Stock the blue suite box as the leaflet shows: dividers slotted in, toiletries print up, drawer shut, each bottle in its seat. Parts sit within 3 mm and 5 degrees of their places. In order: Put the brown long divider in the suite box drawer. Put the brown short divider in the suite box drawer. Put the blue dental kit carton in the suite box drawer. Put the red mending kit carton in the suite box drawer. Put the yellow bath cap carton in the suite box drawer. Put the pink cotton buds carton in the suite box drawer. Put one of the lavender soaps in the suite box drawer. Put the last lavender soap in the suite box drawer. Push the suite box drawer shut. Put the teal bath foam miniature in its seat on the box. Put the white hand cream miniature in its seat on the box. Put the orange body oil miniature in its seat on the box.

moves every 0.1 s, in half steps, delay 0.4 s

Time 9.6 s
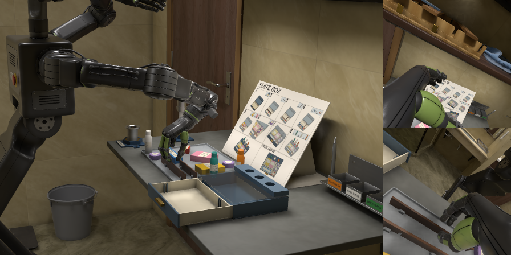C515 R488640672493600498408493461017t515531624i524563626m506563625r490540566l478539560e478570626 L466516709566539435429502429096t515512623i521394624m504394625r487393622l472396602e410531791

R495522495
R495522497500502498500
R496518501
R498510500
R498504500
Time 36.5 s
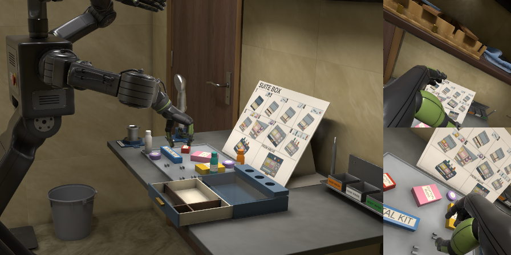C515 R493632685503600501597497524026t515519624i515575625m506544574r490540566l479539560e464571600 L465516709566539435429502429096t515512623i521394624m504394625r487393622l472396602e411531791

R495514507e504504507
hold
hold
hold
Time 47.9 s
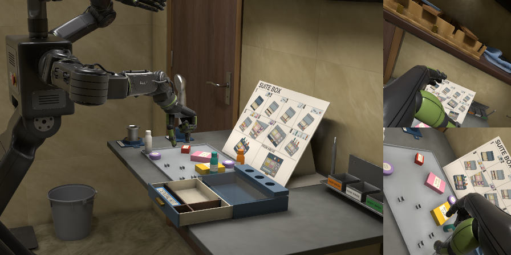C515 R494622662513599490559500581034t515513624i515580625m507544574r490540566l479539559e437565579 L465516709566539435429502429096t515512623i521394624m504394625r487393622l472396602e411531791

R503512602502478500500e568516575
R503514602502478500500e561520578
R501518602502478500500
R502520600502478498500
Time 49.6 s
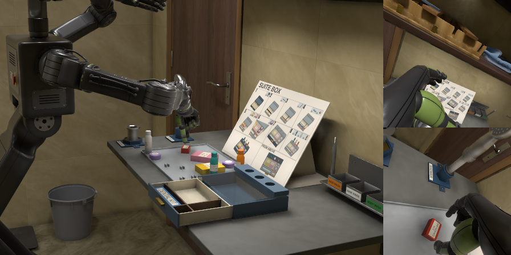C515 R498638726516599499514498599034t515513624i515580625m507544574r490540566l479539559e477582628 L465516709566539435429503429096t515512623i521394624m504394625r487393622l472396602e411531790

R498522500e501504504
R496514501
R496506501
hold
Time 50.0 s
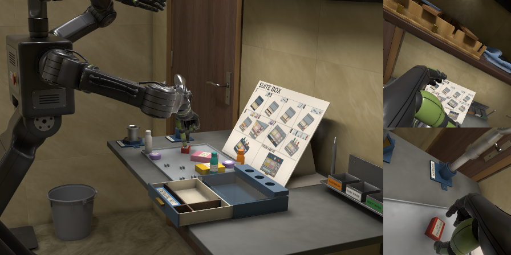C515 R498642726516599500515498599034t515513624i515580625m507544574r490540566l479539559e476585628 L465516709566539435429502429096t515512623i521394624m504394625r487393622l472396602e411531790

R498498500
hold
Rt500505500i500495500
R498498500
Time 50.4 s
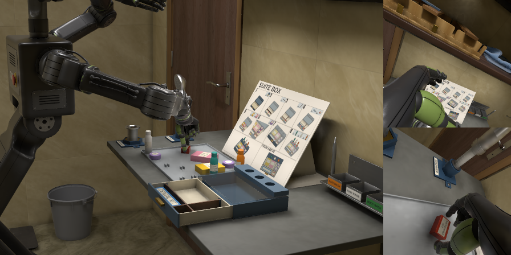C515 R498646726516599500515498599034t515513624i515580625m507544574r490540566l479539559e476585628 L465516709566539435429502429096t515512623i521394624m504394625r487393622l472396602e411531790

R498500500t500505500i500495500
Rt500504500i500495500
Rt500504500i500495500
Rt500504500i500495500
Rt500501500i500498500
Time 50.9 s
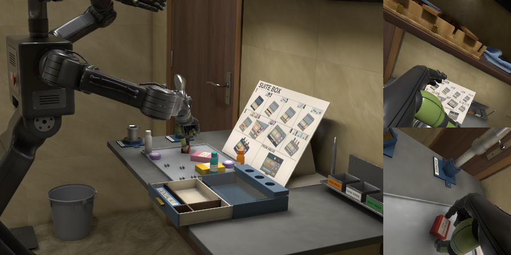C515 R498646726516599500514497599028t515517625i515576625m507544574r490540566l479539559e476585628 L465516709566539435429502429096t515512623i521394624m504394625r487393622l472396602e411531790

Rt500505499i501494499m500500499r500500499
R496496499t500509498i501490498m500500497r500500497l500500497
R498484498t501512497i502488497
R499470494500498500500t501511498m500500497r500500497l501500497
R498462474500496500500t501512498i501488498m500500497r500500497l501501498
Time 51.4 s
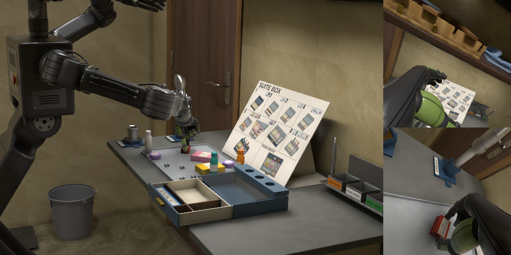C515 R498647726516599500514498599023t515520625i515572626m507544574r490540566l479539559e476586628 L465516709566539435429502429096t515512623i521394624m504394625r487393622l472396602e411531790

R497460449500494500500m500500497l501501498
R496462427500494500500m500500497r500500497l500500498
R496462413498492500500m500500497l500500498
R496464404498490500500m500500497r500501497l500500498
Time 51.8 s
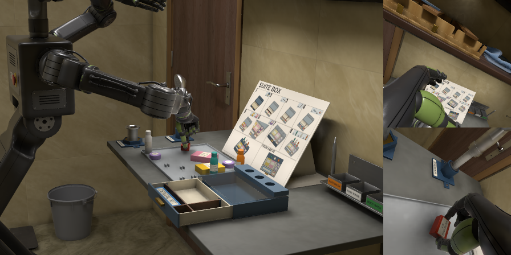C515 R498643724516599500513497599022t515521624i516571625m507544570r490540562l479540556e476584627 L466516709566538435429502429096t515512623i521394624m504394625r487393622l472396602e411531790

R498468402498490500500
R498472402498490500500i502488497m500500497l500501498
R498476400498488500500m500501498r500501499
R498478400498488502500
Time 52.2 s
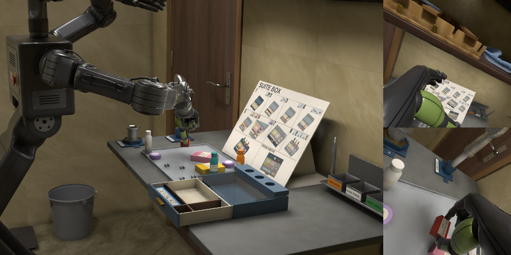C515 R497635707516599501508498600021t515521624i515571626m507544566r490540559l479540553e472578613 L465516709566538435429503430096t515512623i521394624m504394625r487393622l472396602e411531790

R498480400498490502500
R499482398498490500500r499501499
R499486398498490500500
R497488398498490500500
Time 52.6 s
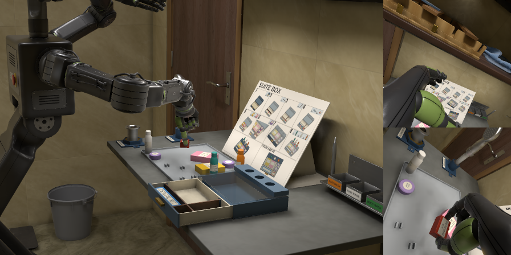C515 R497629685516599501500499600022t515521624i515570625m507544563r490541557l478541551e460573596 L465516709566538435429502430096t515512623i521394624m504394625r487393622l472396602e411531791

R497488398498488500500
R499490398498488500500
R499492398498490500500
R497494398496490501500
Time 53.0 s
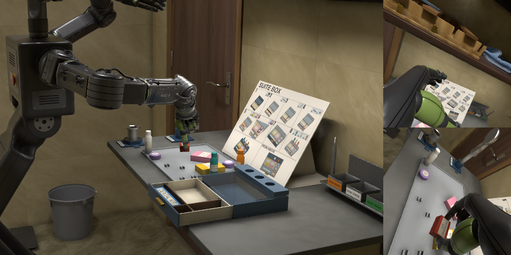C515 R497626662516599502492499600022t515521624i515570625m507545563r490542556l478541551e446568584 L465516709566538435429502430096t515512623i521394624m504394625r487393622l472396602e411531791

R497496398496488501500e470496486
R499498398498488500500e475500489
R499498398498490498500e480500492
R497502398498490498500
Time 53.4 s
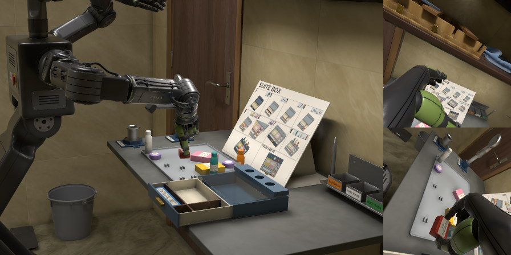C515 R497624639516599502484500599022t515521624i515570625m507545563r490542556l478541551e435564578 L465516709566538435429502430096t515512623i521394624m504394625r487393622l472396602e411531791

R497506398498490500500
R499506398498490500500
R497508398498488500500
R498514400496488501500
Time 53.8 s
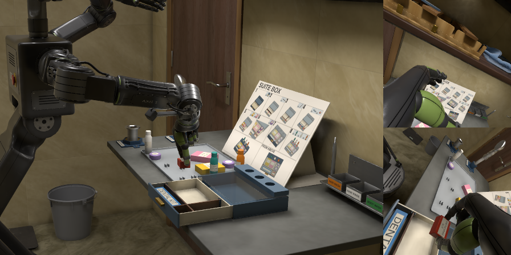C515 R497624616516599502476502597022t515521624i515570625m507545563r490542556l478541551e429563575 L465516709566538435429503429096t515512623i521394624m504394625r487393622l472396602e411531791

R498520404496490499500
R499522414498492498500
R498524429498492500500
R498528455
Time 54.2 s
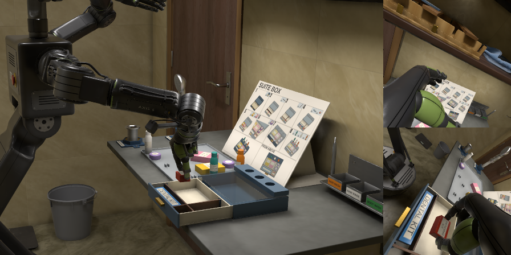C515 R497626593516599504468502595022t515521624i515570625m507545563r490542556l478541551e429563575 L465516709566538435429502429096t515512623i521394624m504394625r487393622l472396602e411531791

R497528478496498499500
R498516492
hold
hold
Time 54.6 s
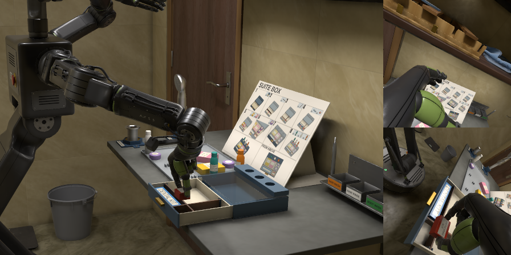C515 R497632575515599504462502592022t515521624i515570625m507545563r490542556l478541551e435565578 L465516709566539435429503429096t515512623i521394624m504394625r487393622l472396602e411531791

hold
R498504502500500502500t502510498i501491498r500501499l500501500
R499510504501498504500t502508499i500493499
R499514504501498504500t501507499i500494499r500500501
R497514505t500506499i500494499m500500501l501499501
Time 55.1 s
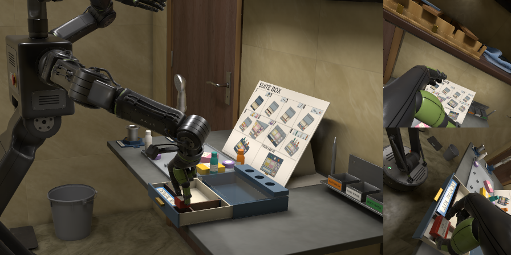C515 R497635573516599502461504592022t515521624i515570625m507545563r490542556l478541551e437566579 L465516709566538435429502429096t515512623i521394624m504394625r487393622l472396602e411531791

R497510503i501494499m500500502r500499502l501499502
R497506503t500505499i501495499m500499503r500499502l501499502
Rm500499503
Rr500500502l500499502
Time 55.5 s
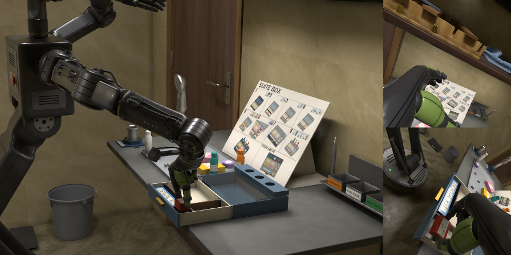C515 R497638574514599503461502592022t516521624i515571625m507545563r490543556l478542551e440567580 L465516709566539435429502429096t515512623i521394624m504394625r487393622l472396602e411531791

Ri501496499m500500502
Rt500504500
Rr500500501
Rm500500501l501500501
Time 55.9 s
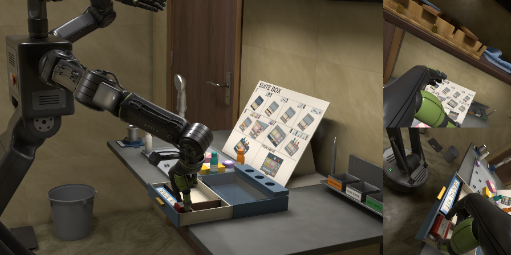C515 R497640574513599503461502592022t516520624i515571625m507544566r490542559l479541553e441568581 L465516709566539435429502429096t515512623i521394624m504394625r487393622l472396602e411531791

R496496501i500496500
hold
R496496501
hold
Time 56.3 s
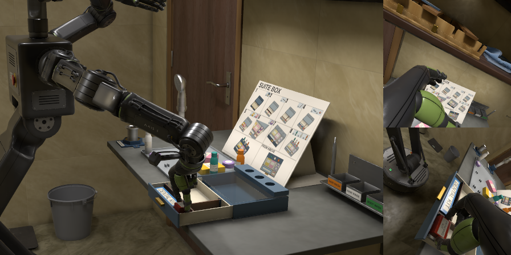C515 R497640574513599503461502592023t516520625i515571625m507544568r490542560l478540555e441568581 L465516709566539435429502429096t515512623i521394624m504394625r487393622l472396602e411531791

hold
R496496501t500502500i500498500
Rt500501500i501500500
Rt500498500i500502500
Rt500496500i500504500
Rt500489500i500511500m500500501r500500501l500500501
R497494503t500485500i500516500m500500503r500500502l500500502
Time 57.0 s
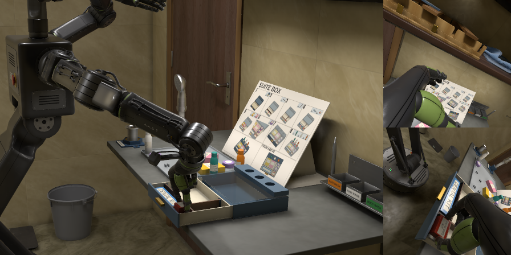C515 R497640574513599503461502592023t516520625i515572626m507544569r490542561l479540555e440568581 L465516709566539435429502429096t515512623i521394624m504394625r487393622l472396602e411531791

R497484503t499488499m500500504l500499503
R498474502t499494499m500500504r500500502
R503464514r500500502
R507458529l500500501
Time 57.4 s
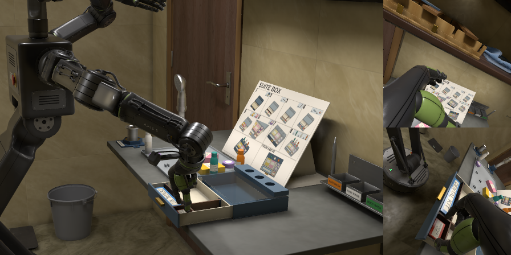C515 R497640574513599503461502592030t516515625i515577626m507544569r490542561l479540556e440568581 L465516709566539435429502429096t515512623i521394624m504394625r487393622l472396602e411531791

R514462554500500502500
R522470577501500504500r500499501
R527474590501500504500l501500501
R526478595499500504500r500499501
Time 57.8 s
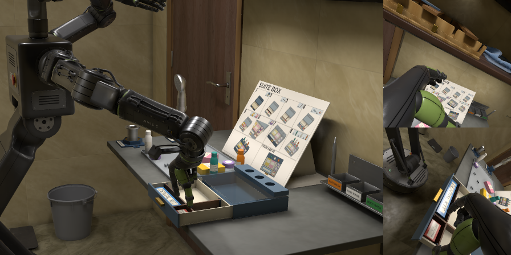C515 R497635575514599503461502592048t515504624i515590626m507544573r490542564l478539558e439566580 L465516709566539435429502429096t515512623i521394624m504394625r487393622l472396602e411531791

R524480597499500504500
R524480597499500504500
R522482597501498506500
R520484598501498506500
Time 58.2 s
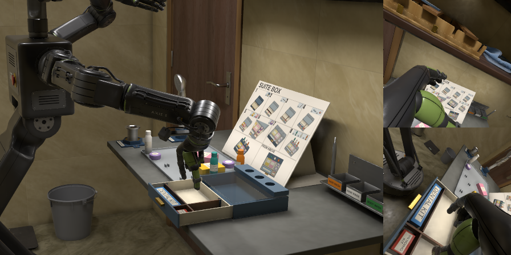C515 R502628590511599503460502592048t515504624i515590626m507544574r490541565l478539559e439566580 L465516709566538435429502429096t515512623i521394624m504394625r487393622l472396602e411531791

R520486598499500504500
R521486600498500502500e544502529
R520488598499500504500
R519490598
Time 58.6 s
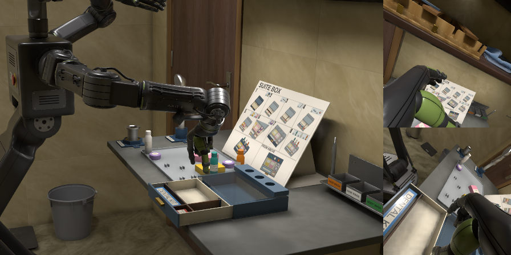C515 R508625611507600502460501592048t515504624i515590626m507544574r490540566l479539560e445567583 L465516709566539435429502429096t515512623i521394624m504394625r487393622l472396602e411531791

R519494598501500504500
R519496600
R519500598500500502500
R516506597500498502500e546506559
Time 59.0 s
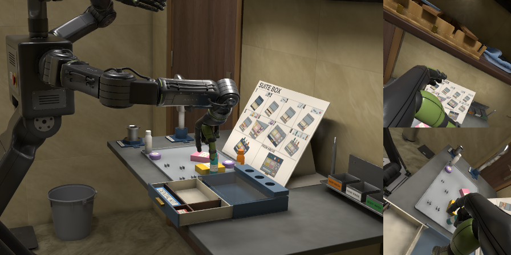C515 R513622633503600501460500591048t515504624i515590626m507544574r490540566l479539560e455569590 L465516709566538435429503429096t515512623i521394624m504394625r487393622l472396602e411531791

R518516594e543508562
R516528587e539512561
R509544555
R501554524
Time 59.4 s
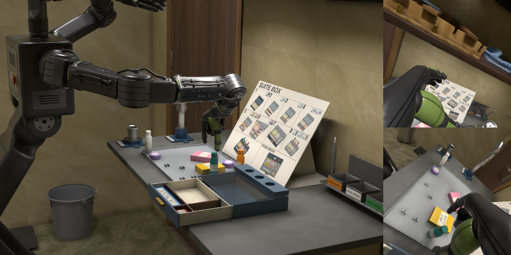C515 R518622655500600502460499591048t515504624i515590626m507544574r490540566l479539560e465571601 L466516709566539435429502429096t515512623i521394624m504394625r487393622l472396602e411531791

R497550505
R496536499
R498518498
hold
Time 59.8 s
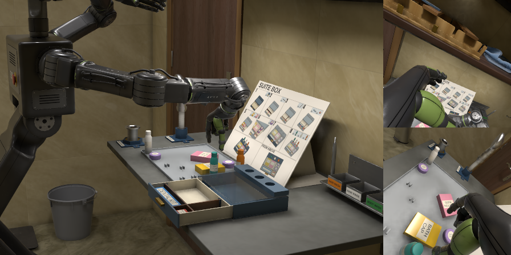C515 R522629673499600502459498591048t515504624i515590626m507544574r490540566l479539560e472573613 L466516710566538435429502429096t515512623i521394624m504394625r487393622l472396602e411531791

hold
R496496501
R496498501
R498508500
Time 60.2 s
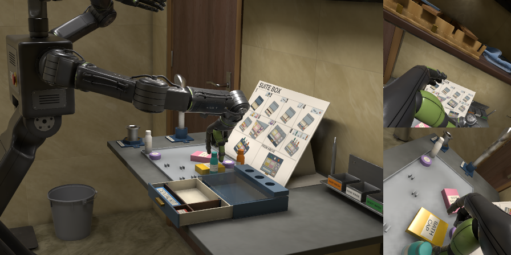C515 R522638673500600502459498591048t515504624i515590626m507544574r490540566l479539560e473577614 L465516709566539435429503429096t515512623i521394624m504394625r487393622l472396602e411531791

R498522498
R498526500
R497526503500500500500
R496520501
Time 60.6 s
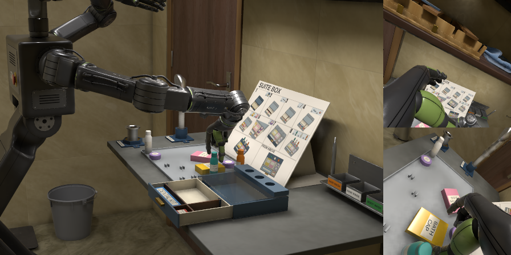C515 R522638673500600502459498591048t515504624i515590626m507544574r490540566l479539560e472577614 L465516709566538435429502429096t515512623i521394624m504394625r487393622l472396602e411531791

R496514501
R496506501
hold
hold
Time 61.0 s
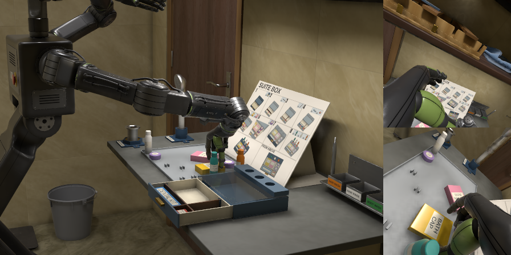C515 R522644673500600502459498591048t515504624i515590626m507544574r490540566l479539560e473580616 L466516709566539435429502429096t515512623i521394624m504394625r487393622l472396602e411531791

R500498500t500506500i500497499
hold
R498498500t500506501i500496500
Rt500505500i500494500
Rt500505500i500494500
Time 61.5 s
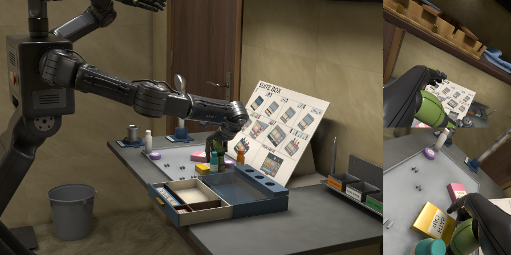C515 R522646673500600502459498591048t515504624i515590626m507544574r490540566l479539560e473581616 L465516709566539435429502429096t515512623i521394624m504394625r487393622l472396602e411531791

Rt500503500i500495500
Rt501500500i500498500
R498494500t500505500i500493500m500500499r500500499l500500499
R498486500t501511499i501489499m500500497r500500497l500500497
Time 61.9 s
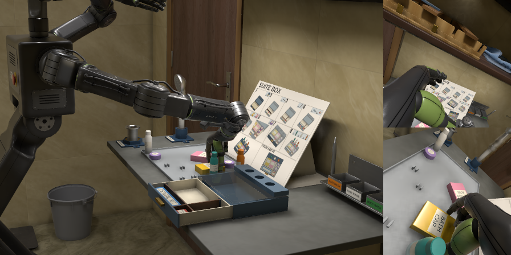C515 R522646673500600502459498591039t515511625i515585625m507544574r490540566l479539560e473581616 L466516709566539435429502429096t515512623i521394624m504394625r487393622l472396602e411531791

R496474501t500513499i501488499
R496458501t500515499i501487499m500500497r500500497l501500497e503478495
R496442501i501486499m500500497r500500497l501501497
R496424501t501514498m500500497
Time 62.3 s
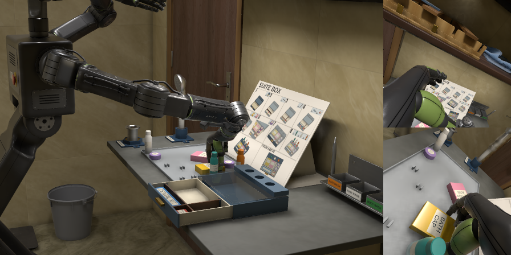C515 R522646673500600502459498591036t515512624i515582625m507544573r490540565l479539560e473581616 L465516709566539435429502429096t515512623i521394624m504394625r487393622l472396602e411531791

R495414495m500500497r500500497l500500498
R485422471502500502500m500500497r500501497l500500498
R472442441505500503500
R467466419507502505500m500500497r500501498l500501498
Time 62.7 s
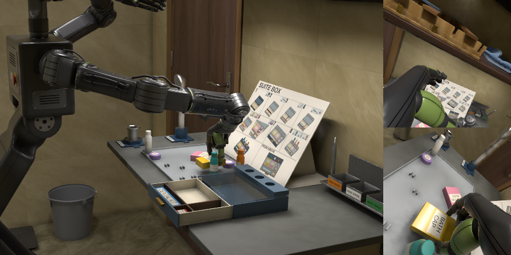C515 R522638673500600502459498591034t515513625i515581625m507544570r490540562l479539556e473577614 L466516709566539435429502429096t515512623i521394624m504394625r487393622l472396602e411531791

R466488407507502505500
R468502405507502505500
R468510407507500505500m500501498r499501499l500501499
R470516406507500505500
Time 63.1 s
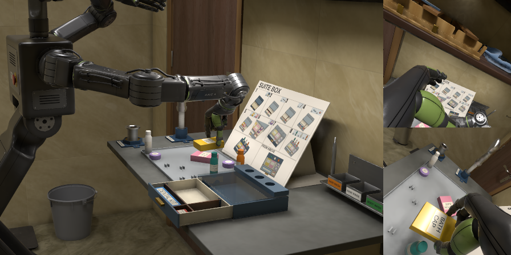C515 R519622666499600504459496591034t515514624i515581626m507544566r490541558l479540553e469571607 L466516710566538435429502430096t515512623i521394624m504394625r487393622l472396602e411531791

R473520408507502503500
R475524407507502503500
R475526411507502505500
R476528423
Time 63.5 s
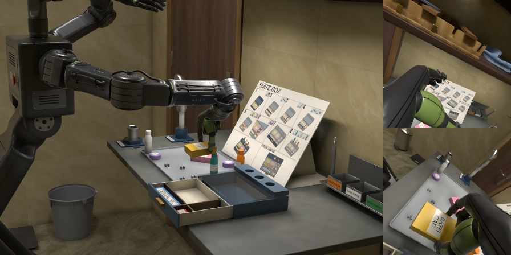C515 R512622645496599510460490591034t515513624i515581626m507544563r490542557l478541552e458571594 L465516709566539435429503430096t515512623i521394624m504394625r487393622l472396602e411531791

R481528437502500502500
R487528460502500502500
R492526481
R495516495
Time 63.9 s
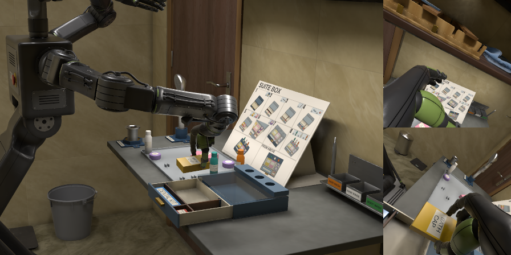C515 R507628625494599516462483591034t515513624i515581626m507545562r490542556l478542551e451570588 L465516709566538435429503430096t515512623i521394624m504394625r487393622l472396602e411531791

hold
hold
hold
R498506500499498504500
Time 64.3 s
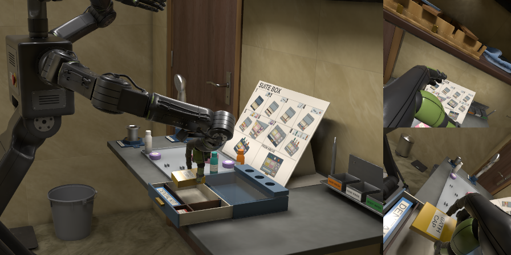C515 R504634615493598518462481591034t515513624i515581626m507545562r490542556l478542551e450571587 L465516709566539435429502429096t515512623i521394624m504394625r487393622l472396602e411531791

R498514502498496509500e523508519
R499522504497498507500e521508518
R500522502499498504500e516510517
R496522501
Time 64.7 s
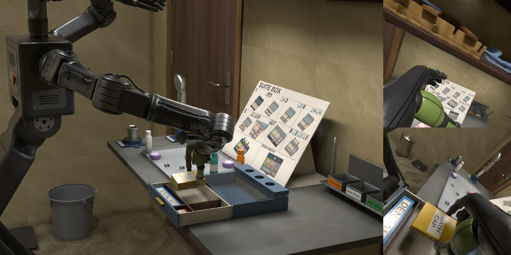C515 R504635615493598517462481591034t515513624i515581626m507545562r490542556l478542551e450572587 L465516709566538435429502429096t515512623i521394624m504394625r487393622l472396602e411531791

R496518501500500500500
R496514499
R498508500
hold
